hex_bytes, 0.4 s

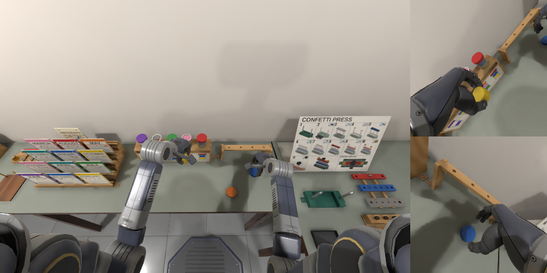R 258 728 370, 0 100 0, 7 0 100, 61, tips 15 9 124, 24 85 125, 6 84 125, -10 40 66, -21 39 59. L -93 610 360, 1 100 0, -33 0 -94, 31, tips 16 -22 124, 23 -67 125, 6 -68 126, -10 -41 57, -22 -41 51. Base. Head 0 52. Camera 1588, 0 79 61, 100 0 0

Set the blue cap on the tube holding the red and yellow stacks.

7FF7FC8058008008005D48008008008008008008008008008008008008008008003FF6EE5957F97EE803D528008008008008008008008008008017F37F8800800800800800800800800
